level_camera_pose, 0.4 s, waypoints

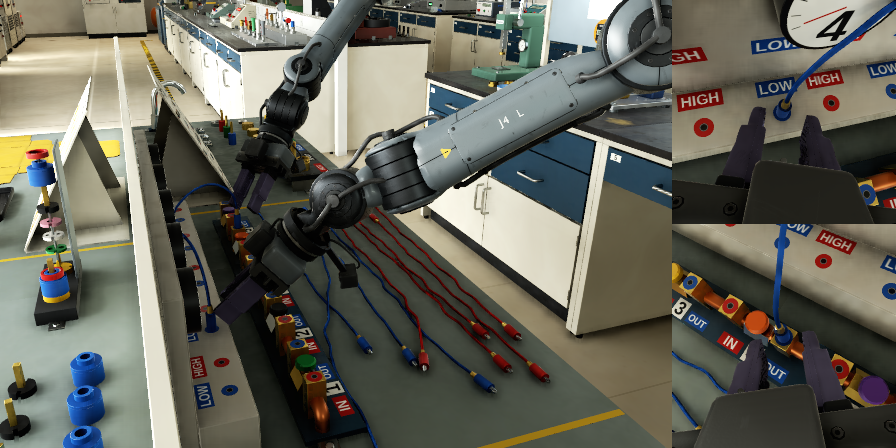R -171 403 1065, -36 71 -60, -86 0 51, 32. L -138 401 693, -70 71 2, 3 0 100, 32. Base. Camera 493, 0 39 92, 100 0 0
R457601516464571440414500551032 L465600423430571502503500600032 B500500500

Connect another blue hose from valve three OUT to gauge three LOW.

R461595520469581450411495546032 L476591424439579500515512598032
